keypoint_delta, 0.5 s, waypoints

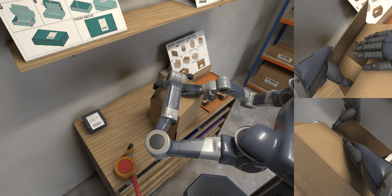R 222 735 726, -32 94 6, -86 -32 39, 28, tips 56 104 74, 27 141 100, 5 153 102, -17 145 98, -40 122 85. L 98 681 722, -1 100 3, 36 3 -93, 93, tips 15 7 124, 20 -103 124, 4 -100 125, -12 -101 121, -27 -99 105. Base. Camera 932, 0 70 71, 100 0 0

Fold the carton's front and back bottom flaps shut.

R467531495496498528510497533t499500501i499500501m500500501l501502498 L499510503500497496503504488t500499501i502506502m500500500r500500500l500498499 B500500500
